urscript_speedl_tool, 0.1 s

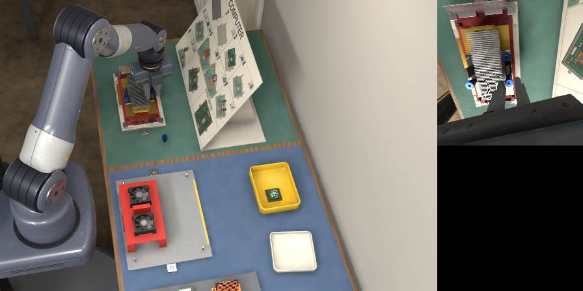R -112 1390 1217, 0 100 -1, 91 0 41, 20. Base. Camera 2269, 5 80 60, 100 -6 0

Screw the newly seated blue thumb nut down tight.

speedl(in_tool([0.001, 0.003, 0.006, -0.01, 0.00, -2.12]), a=5)
rq_move(209)
set_base([0.000, 0.000, 0.00])
